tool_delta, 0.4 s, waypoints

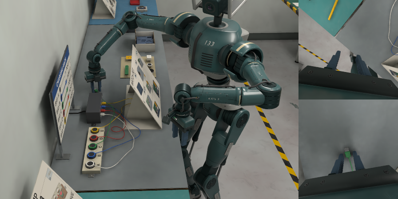R -300 1088 1725, -1 100 -1, 90 1 43, 29. L 122 905 1078, -1 100 -1, -52 0 85, 48. Base. Camera 1951, 0 56 83, 100 0 0

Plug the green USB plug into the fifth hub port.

R500500500500499500471 L501500500500500500500 B500500500
